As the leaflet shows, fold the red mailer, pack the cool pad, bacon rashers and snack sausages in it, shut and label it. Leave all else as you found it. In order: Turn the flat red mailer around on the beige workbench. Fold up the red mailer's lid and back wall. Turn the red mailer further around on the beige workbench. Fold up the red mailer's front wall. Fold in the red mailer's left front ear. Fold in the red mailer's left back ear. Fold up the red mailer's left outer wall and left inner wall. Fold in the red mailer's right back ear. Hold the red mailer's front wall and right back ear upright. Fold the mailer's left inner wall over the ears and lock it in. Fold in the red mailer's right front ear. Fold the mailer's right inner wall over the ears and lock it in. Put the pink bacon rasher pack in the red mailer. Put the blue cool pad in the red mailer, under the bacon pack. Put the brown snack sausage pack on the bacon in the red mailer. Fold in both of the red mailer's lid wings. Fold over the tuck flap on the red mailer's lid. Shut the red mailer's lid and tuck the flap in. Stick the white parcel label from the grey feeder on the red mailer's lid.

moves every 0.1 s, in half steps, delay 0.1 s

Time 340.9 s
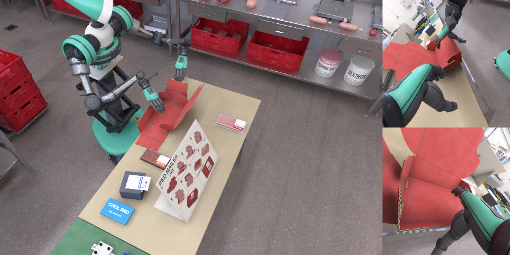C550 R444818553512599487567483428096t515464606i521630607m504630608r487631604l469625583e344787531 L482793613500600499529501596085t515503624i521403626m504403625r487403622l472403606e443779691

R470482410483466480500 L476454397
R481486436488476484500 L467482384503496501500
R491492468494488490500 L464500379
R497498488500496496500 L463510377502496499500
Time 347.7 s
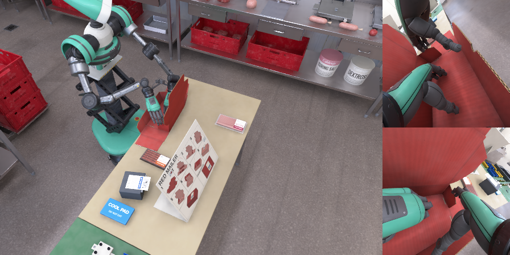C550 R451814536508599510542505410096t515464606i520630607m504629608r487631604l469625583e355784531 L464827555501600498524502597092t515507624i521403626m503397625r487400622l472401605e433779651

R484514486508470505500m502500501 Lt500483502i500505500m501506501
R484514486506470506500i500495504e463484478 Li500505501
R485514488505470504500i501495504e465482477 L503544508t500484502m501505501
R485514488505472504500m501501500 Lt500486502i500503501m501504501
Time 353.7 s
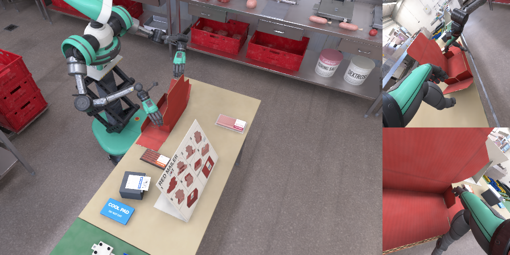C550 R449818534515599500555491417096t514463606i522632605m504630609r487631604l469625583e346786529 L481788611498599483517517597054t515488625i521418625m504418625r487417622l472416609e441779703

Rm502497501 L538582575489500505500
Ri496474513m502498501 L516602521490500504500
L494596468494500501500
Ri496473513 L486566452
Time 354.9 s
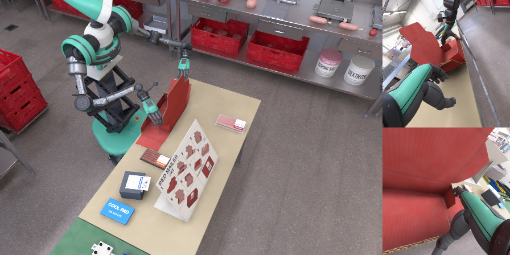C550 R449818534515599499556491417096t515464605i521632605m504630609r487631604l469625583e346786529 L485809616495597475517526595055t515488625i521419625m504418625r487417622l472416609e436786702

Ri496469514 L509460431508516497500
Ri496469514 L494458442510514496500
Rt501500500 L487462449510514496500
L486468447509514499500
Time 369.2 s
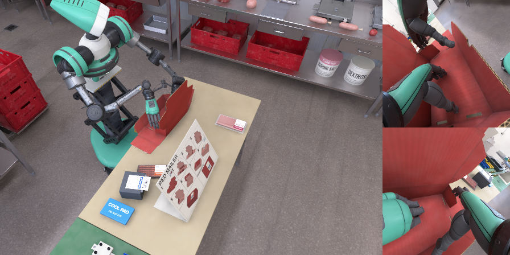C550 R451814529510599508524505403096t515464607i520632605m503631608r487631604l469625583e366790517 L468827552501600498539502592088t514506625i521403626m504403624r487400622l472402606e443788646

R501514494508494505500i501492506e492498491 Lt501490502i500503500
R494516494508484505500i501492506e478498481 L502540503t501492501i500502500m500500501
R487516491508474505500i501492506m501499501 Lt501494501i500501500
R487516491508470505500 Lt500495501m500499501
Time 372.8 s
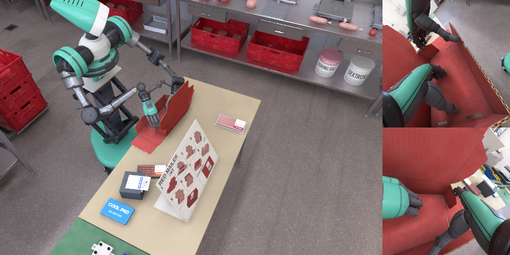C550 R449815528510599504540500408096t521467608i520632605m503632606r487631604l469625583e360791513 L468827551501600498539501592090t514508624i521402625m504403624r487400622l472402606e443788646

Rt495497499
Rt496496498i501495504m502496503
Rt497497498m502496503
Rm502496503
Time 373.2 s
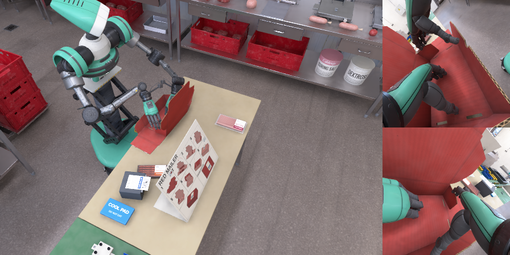C550 R449815528511599502539498408096t516464606i521631605m503632607r487631604l469625583e360791513 L468827551501600498539501592090t514508624i521402625m504403624r487400622l472402606e443788646

Ri501495505m502496503
Ri500494505m502496503
R504516495510498505500m502495503
R496510493517492508500m502495502
R484506493523484514500i500494504
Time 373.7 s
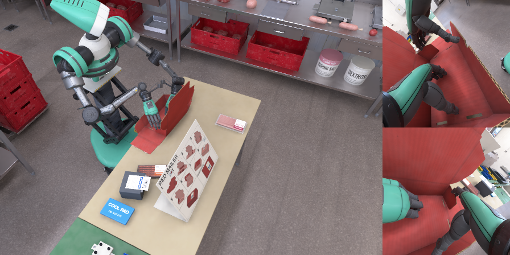C550 R449815528511599503539499408096t515464606i522631606m504631609r487631604l469625583e359791512 L468827551501600498539501592090t514508624i521402625m504403624r487400622l472402606e443788646

R475508494520476513500i499494504
R472512494515470509500
R477514493509474506500i499494504m501499500
R485516498506482506500
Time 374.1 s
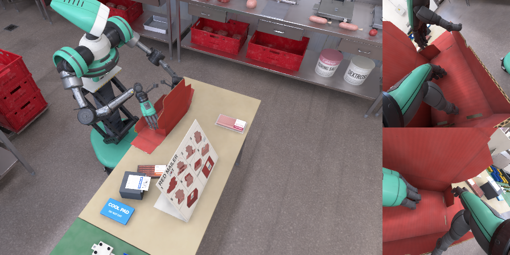C550 R443814527505599512554508416096t515464606i523632606m505628609r487631604l469625583e352790507 L468827551501600498539501592090t514508624i521403625m504403624r487400622l472402606e443788646

R494518499501492502500i497491505
R500520500497498499500i497490506m500501500
R503524501493500497500
R503526501491502496500i497490506
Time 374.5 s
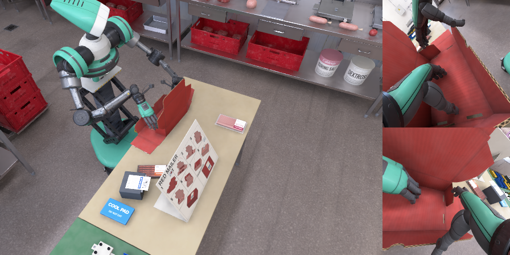C550 R442815527507599509559503419096t515464606i522632606m505629609r487631604l469625583e349790507 L468827551501600498539501592090t514508624i521403625m504403624r487400622l472402606e443788646

R503524501492502495500i497490506
R506522501493504497500m500500499
R514520500497512499500i497490506m499500499
R525520498498520501500m499501499
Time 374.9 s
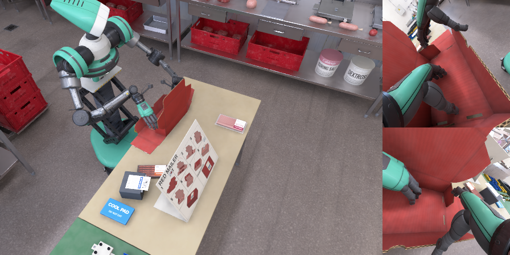C550 R442817527513599501557494418096t513463606i520628608m505629608r487631604l469625583e349791508 L468827551501600498539501592090t514508624i521403625m504403624r487400622l472402606e443788646

R531522497499522503500t504500501
R533524496499520503500t507500501i500496503m500501500
R527526495499514503500t509500500i501498502
R519528497t510500500i502499501
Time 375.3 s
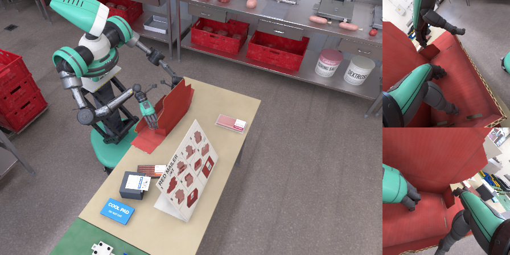C550 R446816527513599500546494411096t509464606i517625610m504630608r487631604l469625583e355792511 L468827551502600498539501592090t514508624i521403625m504403624r487400622l472402606e443788646

R512528497498504501500t510500500i503499501
Ri504498502
Rt505501501i504498502
R511520495i505498502m501498501
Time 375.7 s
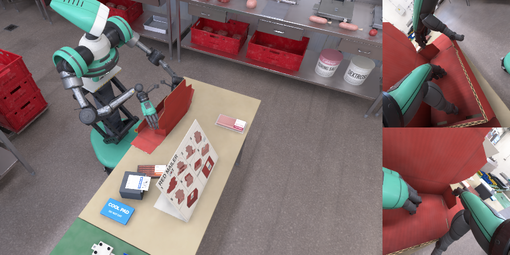C550 R446817528514599498544492411096t516463605i518629607m504632607r487631604l469625583e355793512 L468827551502600498539501592090t514508624i521403625m504403624r487400622l472402606e443788646

R510520494503500505500m501497502 Lt501492501i500504500m500503501r500510500l500506503
R508520490503492505500t503502502i504497503 Lt502478502i500511501m500506501
R504520488503484505500i503497503 L503532505505500504500t502461500i500520501m500511501
R503520486503482505500 L508478505509496504500t504447497i500527501m501515501
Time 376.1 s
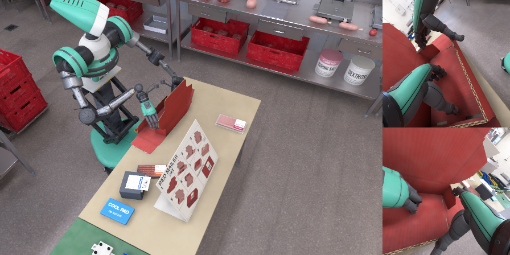C550 R446817527514599498548492413096t519463606i522631607m504630608r487631604l469625583e354792511 L468827551501600498539501592089t514508624i521403625m504403624r487409622l473408608e443788646

R505520485506488506500t499502501 L511418503512492504500t504450495i500526500r500501500l499500500
R504516491506494506500t498502501i500493505m500499501e494492490 L514372503508492502500t504463486i500525495m500519498r500506500l500504501
Rt498501501i500491506 L510368520504494500500t498525502i500492500m500502501r500508500l499505500
Rt498500500i499490506 L516396549498496501500i500486501l500503500
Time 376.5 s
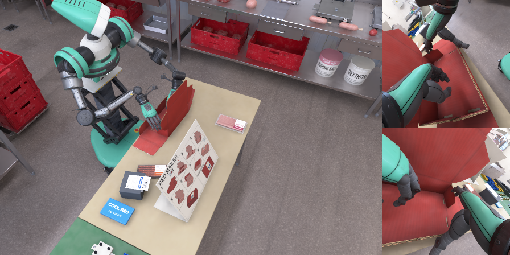C550 R447818525514599499554492416096t518464607i524634605m504630609r487631604l469625583e352791508 L470810553500600505535495594006t518452617i521436624m504424624r487413622l473413610e448781646

Rt498500500 L517444546m500493501l500501499
Rt498500500i497489507m500501499 L512484523498498504500i500494500
Rt498500500i496488507 Ll500501500
hold
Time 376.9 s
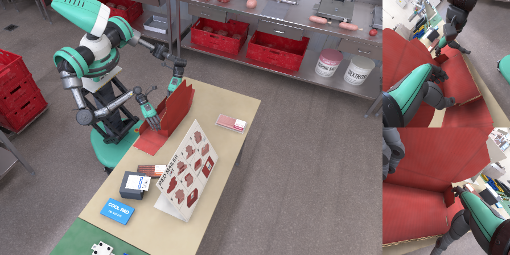C550 R447818525513599499554492416096t516464607i524633604m504630609r487631604l469625583e352791508 L473799560499600503533498594053t514487625i521419626m504419625r487418622l473415609e449780650

Ri496487508
Rt499500500i496487508
R500500500500500500500i495486509 L500500500
hold
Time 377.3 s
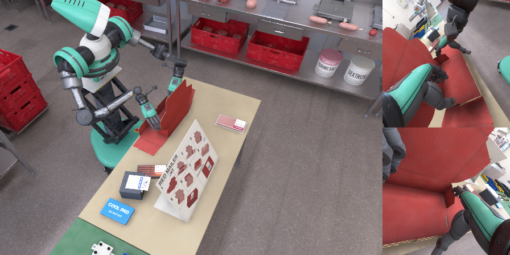C550 R447818525514599499554491417096t514464606i523632605m504630608r487631604l469625583e352791508 L473799560499600503533497594054t514488625i521418626m504418625r487418622l472416609e449780650

Ri497488507
Rt501500500
Ri499493504
R498510501i499494503 L509488518496500500500
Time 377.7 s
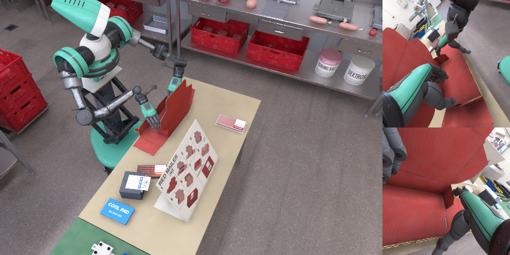C550 R447817525515599498554490417096t514464606i520626610m504630608r487631604l469625583e352791508 L472799560499600503533497594054t515488625i521418626m504418625r487418622l472416609e449779650

R498518501507500507500i499495503 L530452571487500501500
R498524504508500509500t501500499i499495502 L551426619481500503500
R498522504508502509500i501494503 L560438633482500504500
Ri501493504 L561468620484500505500
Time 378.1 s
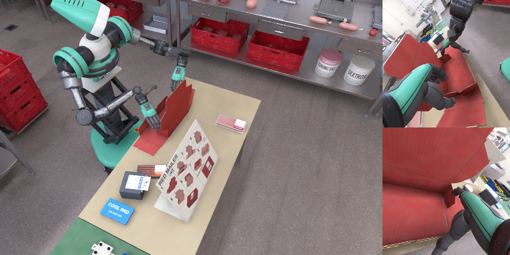C550 R447818526514599499554491416096t515464605i520630606m504633607r487631604l469625583e352791508 L480787579498600492533509594054t515488625i521418626m504418625r487418622l472416609e449777665

Rt501500500 L565496611489500505500
Ri501492506m501497502 L570512607490500504500
Rt501500501m501496502 L570518607492500505500
L565530601492500505500
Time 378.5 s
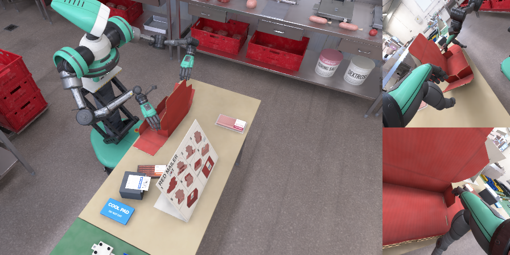C550 R447818526514599498554491416096t515463605i520630606m504632607r487631604l469625583e352791509 L493788601495598483532517593054t515488625i521418626m504418625r487418622l472416609e446776677

Ri501491506m501496502 L551562574489500505500
L528588534489500505500
Ri501491506m501496502 L495592477
Rm501496502 L472574444498500501500
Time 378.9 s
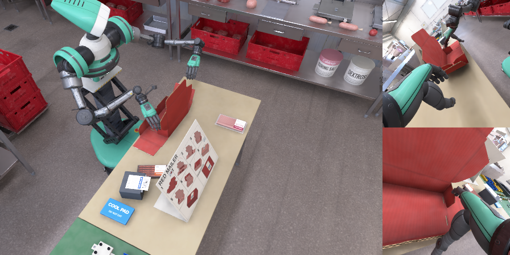C550 R447818526514599498554491416096t515464606i521630606m504631607r487631604l469625583e352791509 L499803609491597476532526591054t515488625i521418626m504418625r487418622l472416609e443779679

R501518497 L476542454
Ri501491506m501496502
Rm501496502 L502502496
Ri501491506
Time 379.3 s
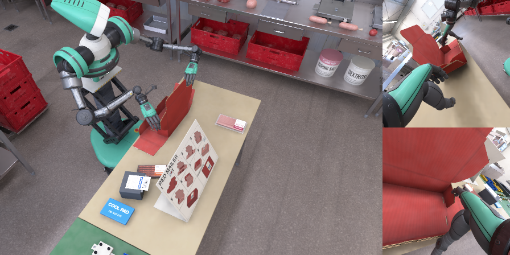C550 R447818526514599498554491416096t516463606i521630607m504630608r487631604l469625583e352791509 L496808604492597476532526591054t515488625i521418626m504418625r487418622l472416609e441782678

hold
Ri501491507
L504502495
Rt499500500m501498502 L504504495
L504504495
Rm502498501
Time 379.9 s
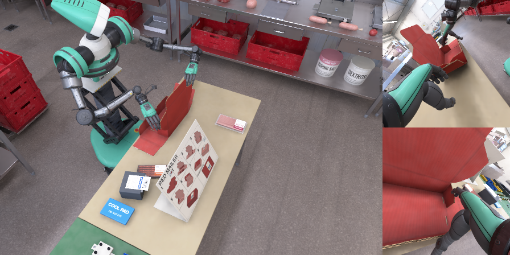C550 R447817526514599498553490416096t515463606i521630608m504629609r487631604l469625583e352791509 L496808603492597476532526591054t515488625i521418626m504418625r487418622l472416609e441782677

Ri500491505m502498501
Rm502499501
L498496485
L487486461503500501500
R503516498t500501500m502499500 L481476448504502500500
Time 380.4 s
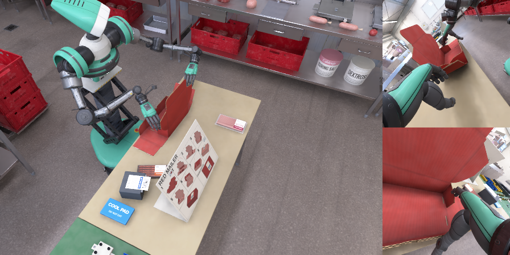C550 R447817526514599498553490416096t515463606i521630607m504630609r487631604l469625583e352791509 L495807600492597476532525591054t515488625i521418626m504418625r487418622l472416609e442783676

R505512497507498507500 L483468450505506497500
R507506496t501501500 L486470459503508498500
R507502496506498506500 L489474467504510500500
R505502497505500504500m501500500 L491480475504508500500
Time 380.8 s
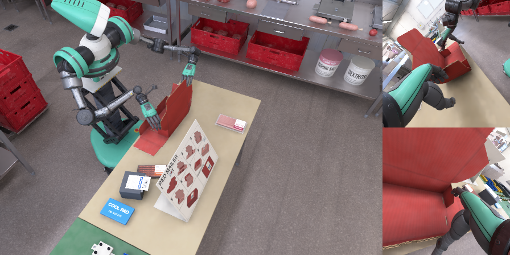C550 R447817525513599498554491416096t515464606i522628608m505629609r487631604l469625583e352791509 L492801593492598479536522591054t515488625i521418626m504418625r487418622l472416609e444782672

R503504498i500494504 L494486483503508498500
Ri500495503m500501499 L495494489503504498500
L497498492m500495501
Rt501500500i500495502m499501499
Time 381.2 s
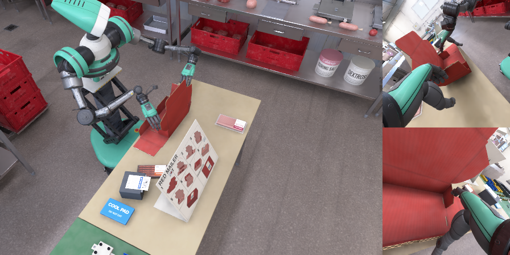C550 R448817525513599499554492416096t515464606i520628608m505630608r487631604l469625583e353791509 L491798590493598482539519590053t515488625i521418626m504422625r487418622l472416609e446780669

Ri501496502 Lm500494501
Rm499500500 Lm500493500
L503506505
Ri501496503 L510510520m500493500
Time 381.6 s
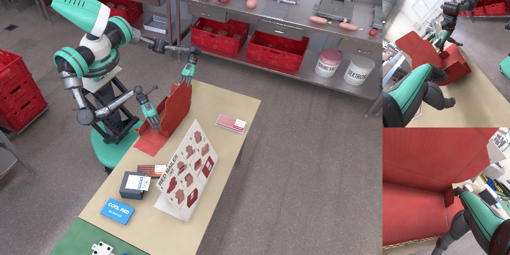C550 R448817525512599499554493416096t515464605i521626609m504630608r487631604l469625583e353791509 L491799590493598482540519590055t515488625i521418626m504417625r487418622l472416609e446780669

R502500496t500499500i500502500 L513510525
R502492492499500498500i500505497 Lm500501500
R503492489 Lm500504500
R500496493497500499500 L500500500
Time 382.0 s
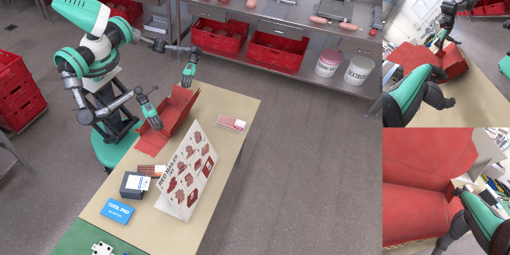C550 R448817524513599499554492416096t515463605i521629608m504630608r487631604l469625583e353790508 L493800593493598482540519590056t514488625i521418626m504416625r487418622l472416609e446780670

R501500497t499501501
Ri499501499
hold
Rt500501500i499501499m500500501
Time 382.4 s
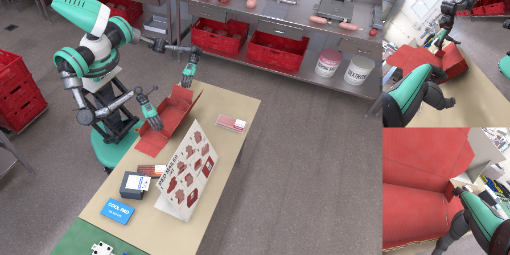C550 R448817524513599498554492416096t514464606i521630607m504631608r487631604l469625583e353790508 L493800593493598483540519590055t514488625i521418626m504418625r487418622l472416609e446780670

Rt501501500
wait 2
Ri499501500m501499500 L497498502
hold
Rt501500500
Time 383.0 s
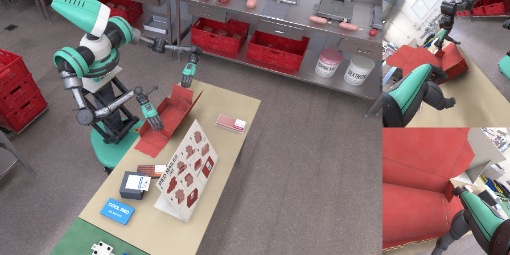C550 R448816524513599498554492416096t515464606i521630607m504631608r487631604l469625583e353790508 L492800593493598483540519590055t514488625i521418626m504418625r487418622l472416609e446780671

hold
hold
R500482500507500503500m501499501
R499466498510500505500i499500500
R500456500511498507500t500499500
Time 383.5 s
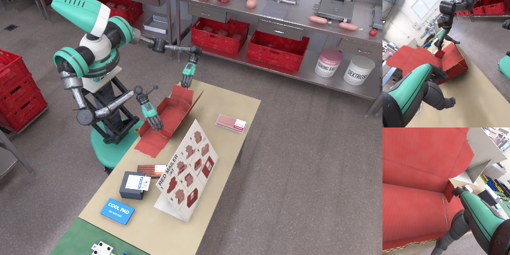C550 R448813524511599502554496416096t516464606i521631607m504630609r487631604l469625583e354790508 L492800593493598483540519590055t514488625i521418626m504418625r487418622l472416609e446780671

R503460498513500509500i500499500
R525464491511510507500m500500499
R550474483508522505500i501500500
R564478478505528504500e571474524
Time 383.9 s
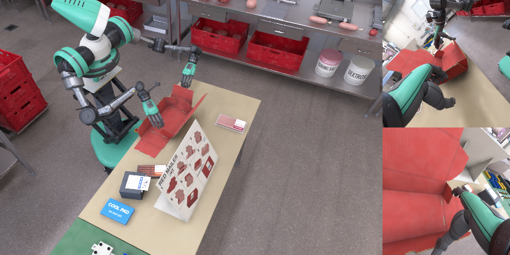C550 R453806522507599509549505413096t515463606i521630607m504630608r487631604l469625583e362787510 L492800593493598483540519590055t514488625i521418626m504418625r487418622l472416609e446780671

R564482478505530504500e570470525
R557490481506528501500
R546500483504522500500
R527504490502514499500
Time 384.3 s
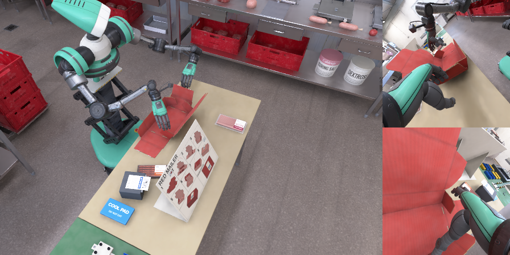C550 R465804518507599512531509405096t515463606i521630607m504630608r487631604l469625583e375782515 L492800593493598483540519590055t514488625i521418626m504418625r487418622l472416609e446780671

R510502496500506500500
hold
hold
R496516500 L505508492498498501500
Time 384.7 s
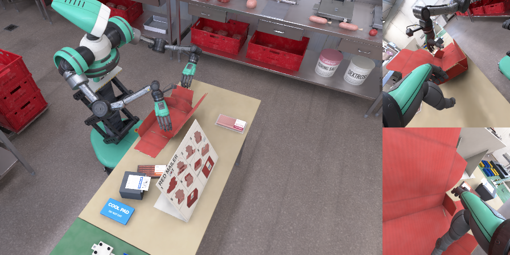C550 R466805518507599512528510405096t515463606i521630607m504630608r487631604l469625583e376781516 L492800593493598483540519590055t514488625i521418626m504418625r487418622l472416609e446780671

R491532501 L509516485497494502500
R487534501 L508516486
R486526504 L502504492
R484516508 L494490487502502499500
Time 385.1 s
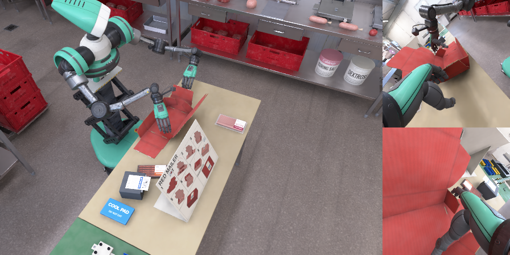C550 R464810518507599512529509405096t515463606i521630607m504630608r487631604l469625583e373784516 L494802591492598481537521591055t514488625i521418626m504418625r487418622l472416609e446781669

R481512512 L489480479503504498500
R483510511 L484476467503504498500
R485510507i499498501 L482476464503504498500
R490508504m500500501 L481478462505506497500
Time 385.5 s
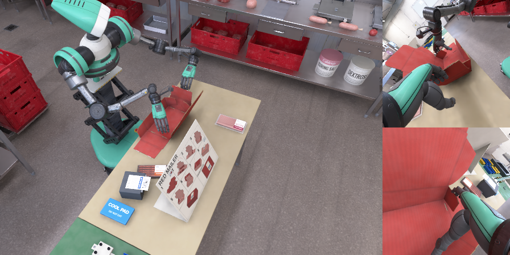C550 R461812520507599511529508405096t515463606i522632605m504631607r487631604l469625583e370786516 L491798585493598484540518590055t514488625i521418626m504418625r487418622l472416609e448780665

L483482466505506497500
R498506501i498496502 L487488472504504500500
R497508502i498496503m500499501 L493492481504504500500
R487512506 L495496489
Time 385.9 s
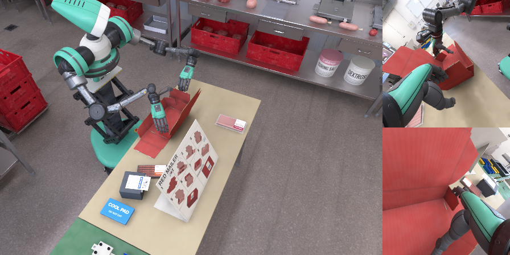C550 R460812520508599511529508405096t515463606i522631605m504631608r487631604l469625583e370787516 L488795580494599487543514589055t514488625i521418626m504418625r487418622l472416609e449779661

R480516510i498496504
R477522512i498495504
R479526511m501498501
R484524505i498493505
